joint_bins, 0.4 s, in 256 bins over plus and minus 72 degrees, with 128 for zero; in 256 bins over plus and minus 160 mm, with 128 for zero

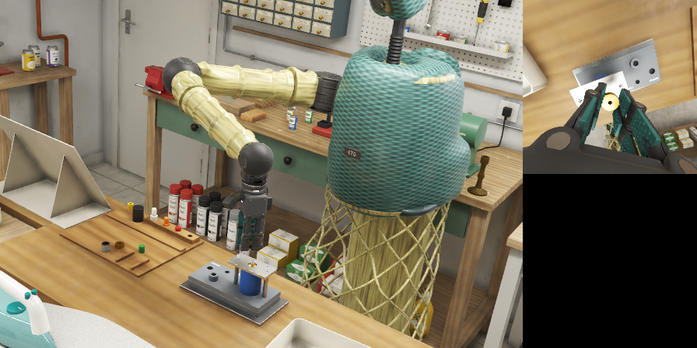R joints 99 25 78 103 -83 -81 -74, 699 40 184, 0 -1 -100, -49 -87 1, 23. Torso joints 692. Camera 1878 1053 1042, -70 -59 -39, -67 74 9

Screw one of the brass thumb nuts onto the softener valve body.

126 117 129 123 127 128 123 45 128
